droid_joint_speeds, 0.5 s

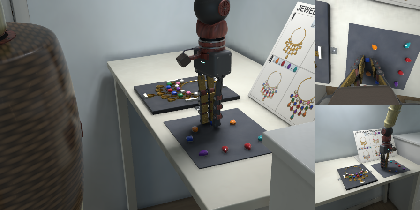R joints -11 41 41 80 0 19 9, 571 108 808, 0 0 -100, 5 -100 0, 22. Torso joints 373. Camera 57 -674 1246, 39 83 -39, 89 -44 -6

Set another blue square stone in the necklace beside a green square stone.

[0.01, 0.02, -0.02, 0.00, 0.05, -0.01, -0.05, 1.00, 0.000]
